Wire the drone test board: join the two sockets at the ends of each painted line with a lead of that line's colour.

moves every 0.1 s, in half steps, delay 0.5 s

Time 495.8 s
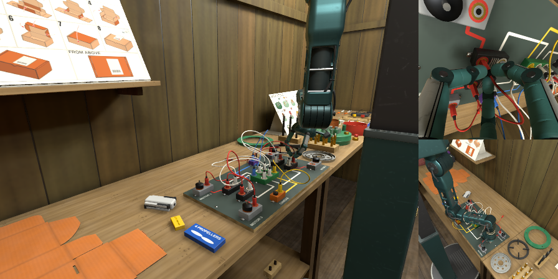C515 R588582481461588474428453450009t500489648i512507651m488507651e579528424

R500454500t500494502i503502501e500456500
R500466500t500496502m498501501e500456497
Re500472497
Rt500499501
hold
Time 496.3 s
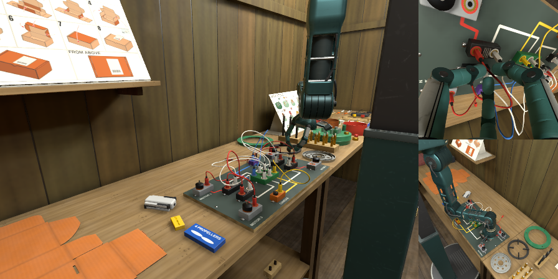C515 R588572481461588474428453450013t500487650i513508652m486508651e579521424

hold
hold
R500450500501502499500t500501500
R499402499504502498500i499500500m501499500
R499378499520506496500
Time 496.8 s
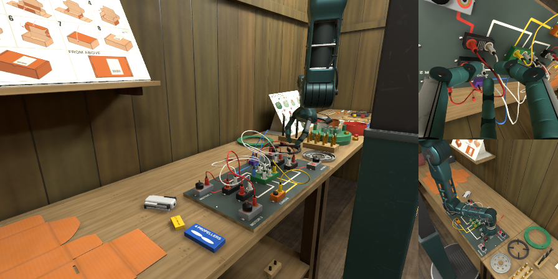C515 R588567481461588474428453450020t500482653i516509652m484509652e579513424

R497384497537514496500
R494406495543528501500
R493430496539542508500
R491452498533550517500
R490466502529552521500
R486474503524552527500
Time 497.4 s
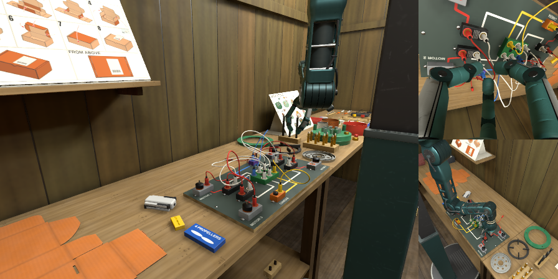C515 R588551481462590480426457448019t500483653i515509652m485509652e579513424

R482476508520550532500
R478480509518548536500
R475484509514546540500
R471486511513546542500
R467488513512546543500
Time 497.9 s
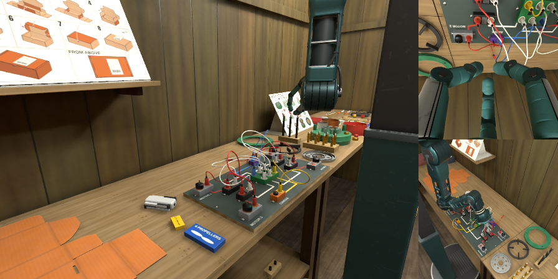C515 R586534482456587524413465466018t500483653i515509652m485509652e574513411

R461490516510544545500
R458494516509542546500
R457498517505540548500
R457500517499538551500
R457504520494534554500
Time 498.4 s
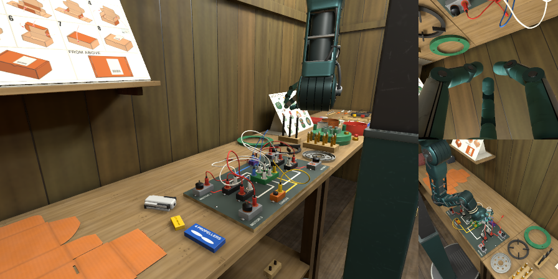C515 R580528485449565557420441496018t500483653i515509652m485509652e567511400

R456508524489530556500
R454510526484528553500
R453510527479528552500
R453512525477528552500
R454514523474528552500
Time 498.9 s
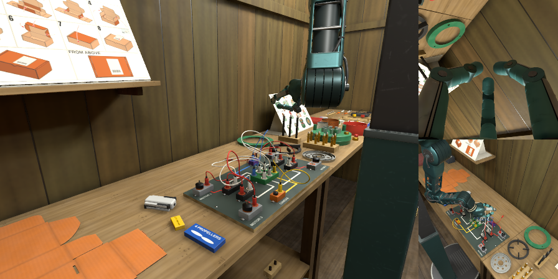C515 R569526490453541578453413517018t500483653i515509652m485509652e566507389

R456514522472530551500
R456512522472530548500
R457512520472532548500
R461514519471532546500
R462516517471532546500
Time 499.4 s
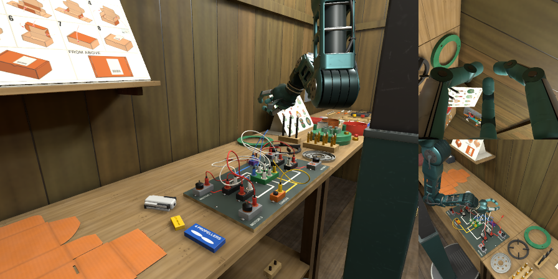C515 R557529497458532585504407536018t500483653i515509652m485509652e573508390

R464516516471532546500
R465518511469534545500
R468518511469534545500
R471520511468532544500
R474522511466530542500
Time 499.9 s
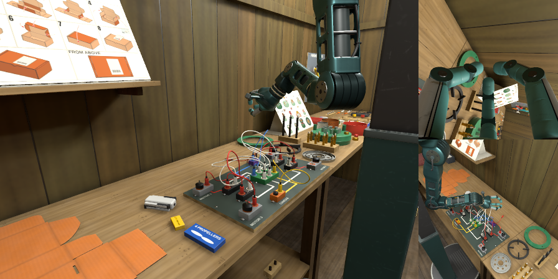C515 R546532502467537587552430549018t500483653i515509652m485509652e579510395

R475522512462530541500
R476524511461530540500
R479526511459528538500
R483528509458528537500
R488526510458528537500
